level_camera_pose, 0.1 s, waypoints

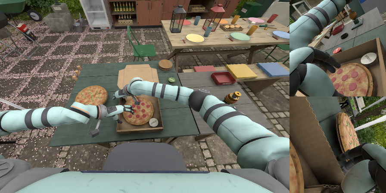R -158 531 346, -16 93 33, -99 -13 -12, 46, tips 12 13 104, 18 86 105, 3 56 105. L -92 465 186, 37 93 -3, -77 29 -56, 62, tips 13 -2 105, 18 -76 106, 3 -77 106. Base. Camera 569, 0 83 56, 100 0 0
R461633336484593533401487488046t500500500i500500500m500500500 L477616297537593497423529444062t500500500i500500500m500500500 B500500500

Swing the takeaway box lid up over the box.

R459633336484593533402487487044t501499500m500492500 L447616307542590514426543448062 B500499500
